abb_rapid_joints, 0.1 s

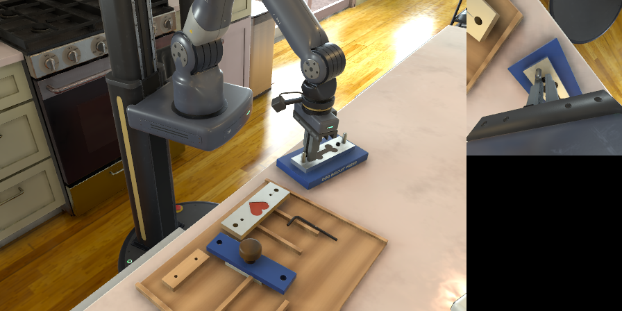R joints 19 31 100 1 50 -69, 436 -127 50, -1 1 -100, -76 65 1, 8. Torso joints 529. Base. Camera 630 -897 609, -37 72 -59, 89 46 0
MoveAbsJ [18.9,31.3,99.5,0.6,49.6,-68.7], vmax, fine, tool0;
g_MoveTo 7.8;
Set_torso [529.4];
Set_base [0.0,0.0,0.0];

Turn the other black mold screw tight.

MoveAbsJ [18.9,31.4,99.3,0.7,49.6,-54.4], vmax, fine, tool0;
g_MoveTo 22.9;
Set_base [-0.2,-0.2,0.0];
